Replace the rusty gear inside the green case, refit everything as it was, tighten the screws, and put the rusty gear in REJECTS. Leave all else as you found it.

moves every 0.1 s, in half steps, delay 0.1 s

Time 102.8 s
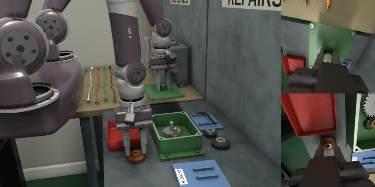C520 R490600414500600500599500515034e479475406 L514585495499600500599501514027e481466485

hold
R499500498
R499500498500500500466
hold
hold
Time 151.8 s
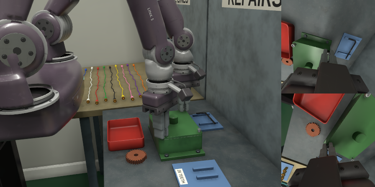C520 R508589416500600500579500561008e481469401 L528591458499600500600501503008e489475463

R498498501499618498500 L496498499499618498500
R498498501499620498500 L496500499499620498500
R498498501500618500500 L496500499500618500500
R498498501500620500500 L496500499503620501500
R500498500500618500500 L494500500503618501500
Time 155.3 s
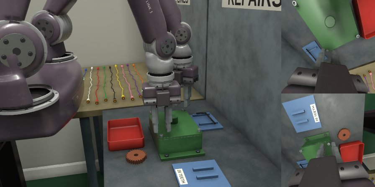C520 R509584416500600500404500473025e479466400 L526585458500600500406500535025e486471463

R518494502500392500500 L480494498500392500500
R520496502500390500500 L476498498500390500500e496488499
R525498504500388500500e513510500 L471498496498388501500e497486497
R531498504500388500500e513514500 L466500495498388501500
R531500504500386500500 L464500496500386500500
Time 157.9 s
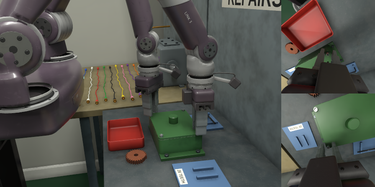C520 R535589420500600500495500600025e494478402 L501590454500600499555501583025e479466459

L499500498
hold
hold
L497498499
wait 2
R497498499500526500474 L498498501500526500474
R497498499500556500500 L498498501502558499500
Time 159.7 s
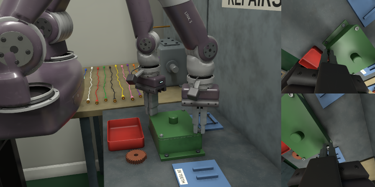C520 R535589420500600500591500458008e494478402 L501591454500600500548500412008e479466458

R497498499500620500500 L494498500502618499500
R497498499499618498500 L494498500502618499500
R497498499497618499500 L494498500501618502500
R497498499498618501500 L494498502501618502500
R497498499500620500500 L494498502503620501500
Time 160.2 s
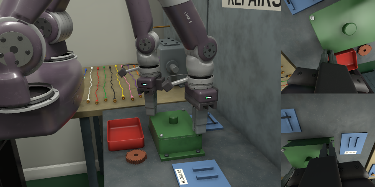C520 R535589420500600499503499400008e494478402 L501591453500600500443500418008e479466458

R497498499499620498500 L494498502502620499500
R497498499499620498500 L494498502502620499500
R497498499499620498500 L495498504502620499500
R497498499499620498500 L495498504502620499500
R497498499499618498500 L497498503501618502500
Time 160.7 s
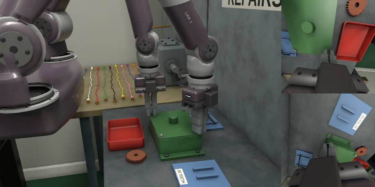C520 R535589420500600500411500455008e494478402 L501591453501600500401501517008e479466458

R497498499499618498500 L497498503503618501500
R497498499498618501500 L497498503502618499500
R497498499498612501500 L497498503499612498500
R497498499499596498510 L499498503500594500510
R497498499499534498508 L498498501502534499507
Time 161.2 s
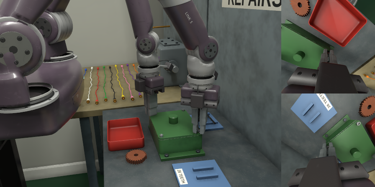C520 R535589420499600500417499556008e494478402 L501591454500600499468501595013e479466458

R497498499500466500500 L498498501500466500500
R498498501500418500500 L498498501500418500500
R498498501500392500500e496506499 L500498500500392500500e504500499
R498498501500384500500 L499498498500384500500
R500498500501382502500 L497500499500380500500
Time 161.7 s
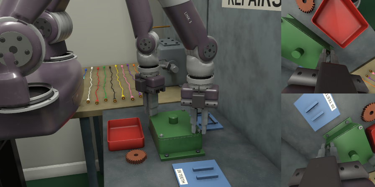C520 R534589420500600500400500507016e494478402 L501591454500600500424500565015e480466458

R497498499501380502500 L498498501500380500500
R497498499500382500500 L498498501500382500500
R498498501500380500500 L498498501500380500500
R498498501501380502500 L497498499500380500500
R497498499501380502500 L497498499500380500500
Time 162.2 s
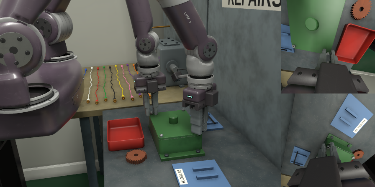C520 R534589420500600500450500413016e494478402 L501591454500600500408500460015e480466458

R499498498500382500500 L497498499500382500500
R500498500500382500500 L498498501500382500500
R498498501501380502500 L498498501498380501500
R497498499501380502500 L498498501498380501500
R497498499502382499500 L500498500500382500500
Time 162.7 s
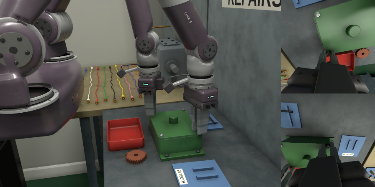C520 R535589420500600500556500417016e494478402 L501590454500600500496500400015e479466458

R498498501502382499500 L499500498500382500500
R498498501500382500500 L497500499500382500500
R498498501500380500500 L497498499500380500500
R498498501500380500500 L498498501500380500500
R497498499500382500500 L498498501500382500500
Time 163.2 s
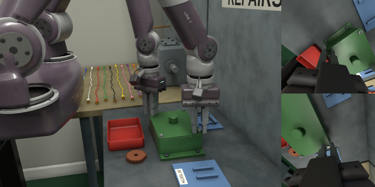C520 R535589420500600500599500514016e494478402 L501590454500600500588501452015e480466458

R497498499500382500500 L497498499500382500500
R499498498500382500500 L497498499499380498500
R500498500501380502500 L497498499499380498500
R498498501501386502500 L498498501500386500500
R498498501500406500484 L500498500500406500484
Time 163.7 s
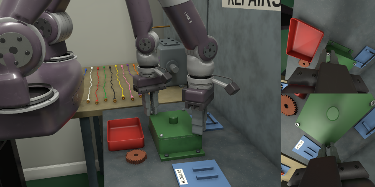C520 R535589420500600500531500595016e494478402 L501590454500600500582500558015e479466458

R497498499500466500500 L500498500500468500500
R497498499502532499500 L497498499500534500500
R497498499499582498500 L497498499500582500500
R497498499499608498500 L497498499500608500500
R497498499499618498500 L497498499500616500500
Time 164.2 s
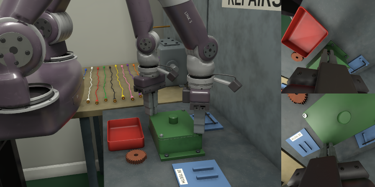C520 R535589420500600500542500591008e494478402 L501590454500600500588500547008e479466458

R497498499500620500500 L497498499500618500500
R497498499500618500500 L497498499500620500500
R497498499500618500500 L496498499500620500500
R497498499500618500500 L495498498500618500500
R497498499497620499500 L496498499500618500500
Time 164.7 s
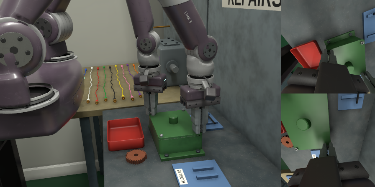C520 R535589420500600500600500501008e494478402 L501590454500600500581500441008e479466458

R497498499497618499500 L496498499500618500500
R497498499500618500500 L494498500500618500500
R497498499500620500500 L494498500500618500500
R497498499499620498500 L494498500503618501500
R497498499499618498500 L494498500503618501500
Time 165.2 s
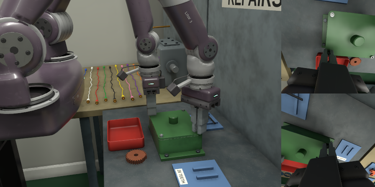C520 R535589420500600500545500411008e494478402 L502590454501600500483500401008e479466458

R497498499499618498500 L494498502501620502500
R497498499499618498500 L494498502500620500500
R497498499500618500500 L494498502502618499500
R497498499500620500500 L494498502502620499500
R497498499497620499500 L494498502502620499500
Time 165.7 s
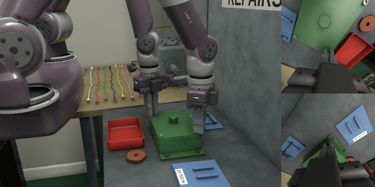C520 R535589420500600500440500420008e494478402 L501591453500600500404500472008e479466458

R497498499497620499500 L495498504502618499500
R497498499499620498500 L497498503502618499500
R497498499500618500500 L497498503502618499500
R497498499500618500500 L497498503502618499500
R497498499499614498500 L497498503502614499500
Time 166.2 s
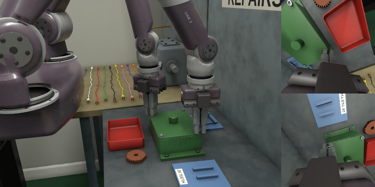C520 R535589420499600500402499519008e494478402 L501591453500600500432501574008e479466458

R497498499497600499500 L499498503502600499500
R497498499498562501500 L498498501500562500500
hold
hold
hold
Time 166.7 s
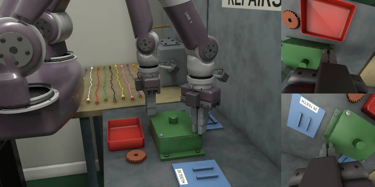C520 R535589420500600500429500571008e494478402 L501591454500600499485500599008e479466458

R497498499500472500510e495506498 L498498501500474500510e503500501
R497498499500442500508 L498498501500442500507
R498498501500414500500 L498498501500412500500
R498498501500392500500 L498498501500392500500
R498498501500384500500 L498500501500384500500
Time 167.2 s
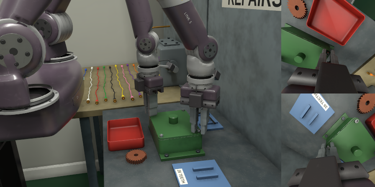C520 R534589420500600500404500529016e494479402 L501590454500600500440500580015e479466459

R498498501501382502500 L497500499500382500500
R497498499501380502500 L497498499500382500500
R499498498503382501500 L498498501501382502500
R499498498503382501500 L500498500500380500500
R498498501500380500500 L499498498500380500500
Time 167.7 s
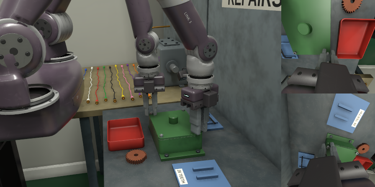C520 R535589420500600500432500427016e494478402 L501591454500600500402500482015e480466458

R498498501500382500500 L497498499500382500500
R498498501500382500500 L498498501500382500500
R497498499500380500500 L498498501500380500500
R497498499501382502500 L498498501498382501500
R500498500501380502500 L497498499498380501500
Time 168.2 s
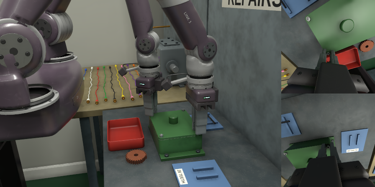C520 R534589420500600500536500407016e494478402 L501591454500600500473500404015e479466458

R500498500500382500500 L497498499500380500500
R497498499500382500500 L497498499500382500500
R497498499500380500500 L498498501500380500500
R498498501500382500500 L498498501500382500500
R498498501501380502500 L497500499500382500500
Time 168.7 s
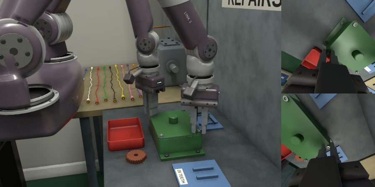C520 R535589420500600500600500492016e494478402 L501590454500600500575500434015e479466458

R498498501501382502500 L497500499500382500500
R499498498502382499500 L500498500500382500500
R497498499502380499500 L500498500500380500500
R498498501500384500500 L497498499500382500500
R498498501500388500500 L497498499500388500500
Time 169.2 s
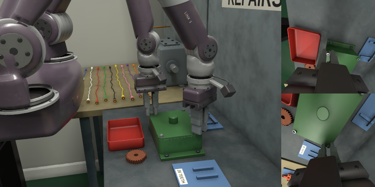C520 R535589420500600500551500586016e494478402 L501591454499600500592501539015e480466458

R498498501500404500484 L498498501500406500484
R497498499500466500500 L498498501500466500500
R497498499500534500500 L497498499501532497500
R497498499500582500500 L497498499501582497500
R497498499500608500500 L497498499500610500500
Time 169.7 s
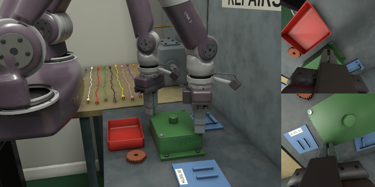C520 R535589420500600500524500597009e494478402 L501590454500600500576500564008e479466458

R497498499500616500500 L497498499500618500500
R497498499499620498500 L497498499500620500500
R497498499499618498500 L496498499500618500500
R497498499500620500500 L496498499500620500500
R497498499500618500500 L496498499501618502500
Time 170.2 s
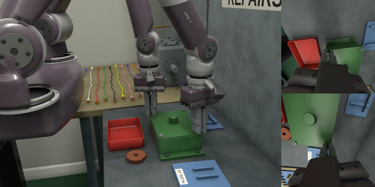C520 R535589420500600500597500524009e494478402 L501591454500600500592500461008e479466458

R497498499500620500500 L496498499503618501500
R497498499498618501500 L496498499502618499500
R497498499498618501500 L496498499500618500500
R497498499499618498500 L494498500501618502500
R497498499499620498500 L494498500501620502500
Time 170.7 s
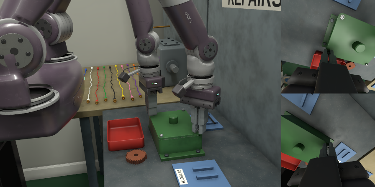C520 R535589420500600500564500423009e494478402 L501591454501600500505500400008e479466458

R497498499499618498500 L494498500503620501500
R497498499499620498500 L494498502502620499500
R497498499499620498500 L494498502500618500500
R497498499500620500500 L494498502501618502500
R497498499500620500500 L494498502503620501500
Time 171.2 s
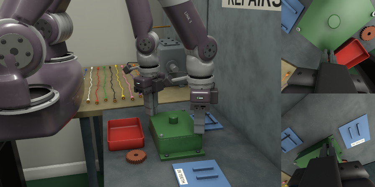C520 R535589420500600500458500409009e494478402 L501591453501600499413500451008e479466458

R497498499498618501500 L494498502502620499500
R497498499497620499500 L496498501502620499500
R497498499499618498500 L496498501502618499500
R497498499499618498500 L496498501500620500500
R497498499499618498500 L496498501500618500500
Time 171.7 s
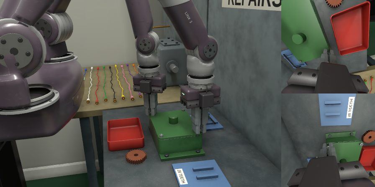C520 R535589420500600500400500497009e494478402 L501591453500600500418500558008e479466458

R497498499499612498500 L496498501502612499500
R497498499500596500510 L498498501502596499510
R497498499500534500507 L498498501500534500508
R497498499500468500500 L498498501500466500500
R498498501500418500500 L498498501500418500500
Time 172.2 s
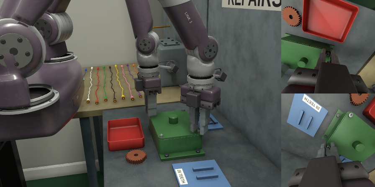C520 R534589420500600500420500560015e494478402 L501591454500600500472500596016e479466458

R498498501500390500500 L498498501500392500500
R498498501500382500500 L498498501500382500500
R498498501500380500500 L500498500500380500500
R497498499501382502500 L499500498500380500500
R499498498501382502500 L497500499500380500500
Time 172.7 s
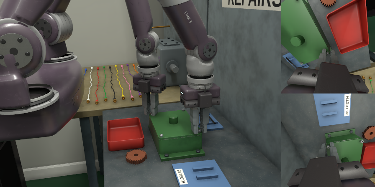C520 R534589420500600500407500463015e494478402 L501590454500600500403500526016e479466458

R500498500500380500500 L497498499500380500500
R498498501500380500500 L498498501500380500500
R497498499501382502500 L498498501500382500500
R497498499501380502500 L498498501500380500500
R498498501500380500500 L497498499498380501500
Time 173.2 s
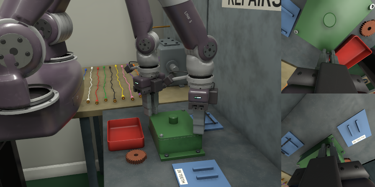C520 R534589420500600500492500400015e494478402 L501591454500600500434500425016e479466458

R498498501500380500500 L497498499498382501500
R497498499501380502500 L498498501500380500500
R499498498501380502500 L498498501500380500500
R500498500500380500500 L497498499500380500500
R498498501502382499500 L497498499500382500500
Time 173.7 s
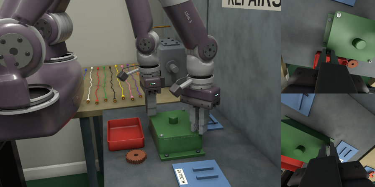C520 R535589420500600500586500450015e494478402 L501590454500600500539500408016e479466458

R497498499501382502500 L497498499500382500500
R497498499500382500500 L498498501500382500500
R498498501500380500500 L498500501500380500500
R498498501500382500500 L498500501500382500500
R498498501501382502500 L497498499500382500500
